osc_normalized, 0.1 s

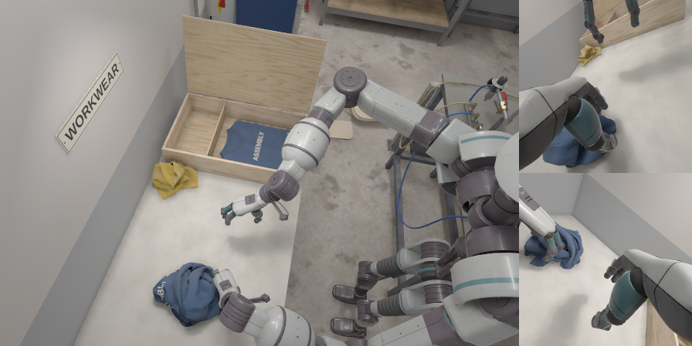R 716 -10 1019, 7 2 -100, 96 26 8, 89, tips 21 3 154, 30 113 155, 6 113 155. L 714 233 929, 0 1 -100, -64 77 1, 63, tips 22 -16 153, 30 -99 155, 6 -99 154. Base. Camera 626 497 2146, 5 -54 -84, -98 -19 6

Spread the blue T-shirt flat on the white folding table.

[0.000, 0.000, 0.000, 0.000, 0.000, 0.000, -0.51, 0.000, 0.000, 0.000, 0.000, 0.000, 0.000, 0.000, 0.000, 0.000, 0.018, 0.004, -0.030, -0.001, 0.000, -0.071, 0.08, 0.000, 0.000, 0.000, 0.000, 0.009, 0.000, 0.000, 0.010, 0.000, 0.000, 0.000, 0.000]
